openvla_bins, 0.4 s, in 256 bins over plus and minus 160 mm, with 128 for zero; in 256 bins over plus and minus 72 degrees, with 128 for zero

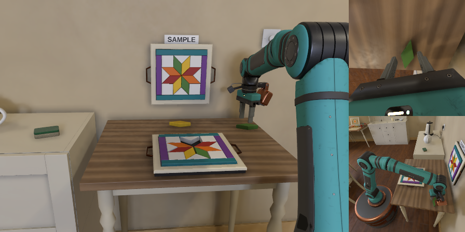R 323 9 1174, -2 95 31, -36 -29 89, 54. Base. Camera 424, 1 -95 -31

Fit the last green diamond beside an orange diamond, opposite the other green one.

130 129 131 128 129 128 125 128 128 128
